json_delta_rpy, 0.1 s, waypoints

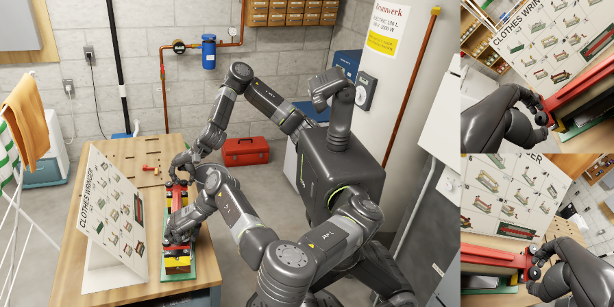R 490 -147 157, 0 0 -100, 93 -37 0, 30, tips 15 24 124, 23 69 125, 7 70 125, -10 40 64, -21 39 58. L 482 123 156, 0 -1 -100, -100 -3 0, 30, tips 15 -24 124, 24 -69 126, 6 -69 125, -10 -40 62, -21 -40 55. Base. Camera 443 807 881, -10 -84 -54, -99 10 3

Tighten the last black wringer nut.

{"right": {"position": {"x": 0.1, "y": -1.5, "z": -0.5}, "rotation": {"roll": 0.0, "pitch": 0.1, "yaw": 28.0}, "thumb": {"thumb_x": 0.2, "thumb_y": -0.3, "thumb_z": 0.0}, "index": {"index_x": 0.9, "index_y": 0.2, "index_z": 0.0}, "middle": {"middle_x": 0.0, "middle_y": -0.5, "middle_z": 0.5}, "ring": {"ring_x": -0.1, "ring_y": -0.2, "ring_z": 1.4}, "little": {"little_x": 0.1, "little_y": -0.4, "little_z": 1.3}}, "left": {"position": {"x": 0.8, "y": -1.6, "z": 0.6}, "rotation": {"roll": 0.0, "pitch": 0.1, "yaw": 28.5}, "thumb": {"thumb_x": -0.3, "thumb_y": 0.4, "thumb_z": 0.0}, "index": {"index_x": 0.0, "index_y": -1.0, "index_z": 0.0}, "middle": {"middle_x": 0.0, "middle_y": 0.3, "middle_z": 0.0}, "ring": {"ring_x": 0.0, "ring_y": -1.0, "ring_z": 2.9}, "little": {"little_x": 0.9, "little_y": 1.8, "little_z": 2.5}}, "base": {"forward": 0.1, "left": 0.4, "turn_left": 0.0}}
